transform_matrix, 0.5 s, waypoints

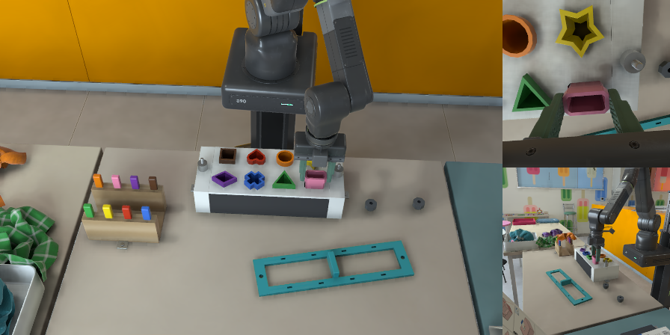R 491 146 112, 0 -1 -100, -5 100 -1, 50. Base. Camera 1396 104 1125, -67 -8 -74, -11 99 0
matrix: -0.999 -0.053 -0.002 0.491 -0.053 0.999 -0.009 0.146 0.003 -0.009 -1.000 0.112; gripper: 0.050
base: 0.000 0.000 0.000

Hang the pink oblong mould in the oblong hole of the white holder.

matrix: -0.999 -0.048 0.001 0.490 -0.048 0.999 0.003 0.146 -0.001 0.003 -1.000 0.090; gripper: 0.047
